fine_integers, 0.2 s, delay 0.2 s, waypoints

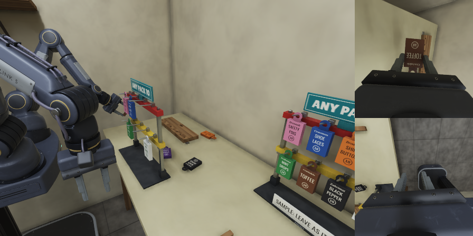R 292 -510 224, 0 0 -100, -100 -5 0, 40. L 538 195 168, 72 16 -67, 69 -5 73, 50. Base. Camera 300 -921 559, 45 81 -38, 87 -49 -2
29244,-50980,22407,-22783,21582,-14,4018,53752,19464,16777,17654,18083,9393,5025,0,0,0

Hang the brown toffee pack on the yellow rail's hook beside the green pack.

29256,-50949,22418,-22782,21581,-17,4018,50488,15581,17524,14014,19388,8884,4637,-41,35,-1
